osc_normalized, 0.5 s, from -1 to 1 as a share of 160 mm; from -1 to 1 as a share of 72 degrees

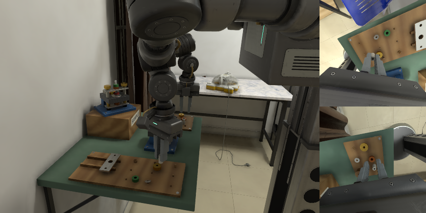R 340 -167 65, 0 0 -100, -100 4 0, 22. L 412 243 78, 1 0 -100, 75 -66 1, 12. Base. Camera 365 804 435, 9 -93 -35, -99 -10 2

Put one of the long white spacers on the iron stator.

[0.000, 0.000, 0.000, 0.000, 0.000, 0.000, 0.60, -0.017, -0.658, 0.313, -0.002, 0.001, 0.011, 0.87, 0.000, 0.000, 0.000]
